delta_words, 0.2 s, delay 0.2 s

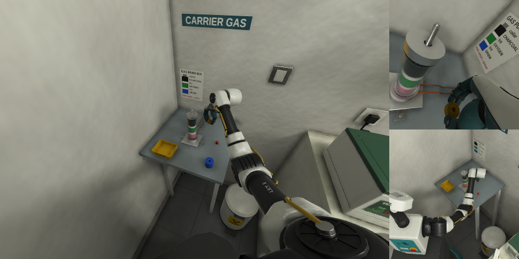R 92 509 639, 0 100 0, -57 0 82, 23, tips 15 27 124, 24 64 125, 6 67 125, -10 43 56, -22 42 51. Base. Head -25 40. Camera 618, 1 67 74, 100 -1 0

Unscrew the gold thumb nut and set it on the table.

R right 20 down 79 away 9 cw 4 close 15t502520494i498491497m500490496r500500500l500500500 B500500500 E501500
